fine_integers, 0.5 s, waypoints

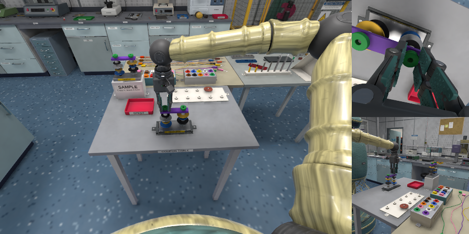R 671 -131 154, 1 0 -100, 17 98 0, 23. Camera 130 -24 594, 70 -20 -68, -28 -96 0
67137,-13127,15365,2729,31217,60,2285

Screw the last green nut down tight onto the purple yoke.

67134,-13154,15378,18161,25535,156,1821
